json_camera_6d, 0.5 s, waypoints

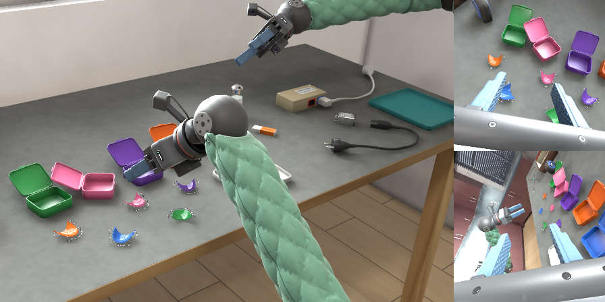R 48 -230 1423, -59 54 -60, -45 40 80, 58. L -146 30 1107, -66 36 66, 59 -29 75, 68. Camera 1472, 6 -88 -46
{"right": {"position": [0.048, -0.230, 1.423], "rotation": [-0.666, -0.746, -0.008, -0.452, 0.395, 0.800], "gripper": 0.058}, "left": {"position": [-0.146, 0.030, 1.107], "rotation": [-0.466, -0.884, 0.021, 0.591, -0.294, 0.752], "gripper": 0.068}}

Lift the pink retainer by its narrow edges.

{"right": {"position": [0.019, -0.219, 1.371], "rotation": [-0.779, -0.591, 0.210, -0.268, 0.616, 0.741], "gripper": 0.058}, "left": {"position": [-0.179, 0.038, 1.209], "rotation": [-0.567, -0.819, 0.083, 0.585, -0.330, 0.741], "gripper": 0.068}}
